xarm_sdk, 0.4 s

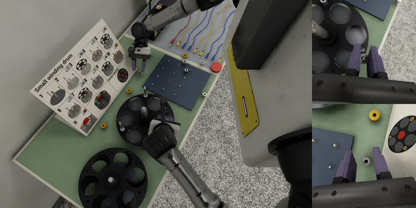R 342 -396 66, 9 67 -74, 99 -14 0, 34. L 212 -65 180, -15 -65 -74, -97 23 0, 16. Base. Camera 243 225 880, 1 -46 -89, -100 -1 -1
right.set_servo_cartesian([342.3, -395.9, 65.8, 180.0, -42.3, 82.1])
right.set_gripper_position(304)
left.set_servo_cartesian([211.6, -65.1, 179.6, 180.0, -42.2, -103.2])
left.set_gripper_position(142)
base.move(0.0, 0.0, 0.0)

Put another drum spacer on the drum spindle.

right.set_servo_cartesian([342.0, -395.9, 65.7, 180.0, -42.3, 82.1])
left.set_servo_cartesian([209.8, -72.7, 178.4, 180.2, -42.0, -103.1])
left.set_gripper_position(0)
